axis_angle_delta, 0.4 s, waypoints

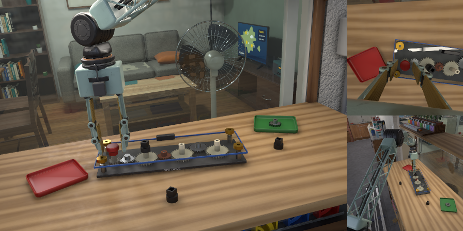R 670 769 78, 0 0 -100, -19 -98 0, 56. Base. Camera -227 786 495, 91 -22 -36, -26 -96 -7

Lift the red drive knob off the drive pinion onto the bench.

position: 0.0 0.0 -0.5; rotation: 0.93 -0.38 -0.01 0.1; gripper: 1.6
base: 0.0 0.0 0.0
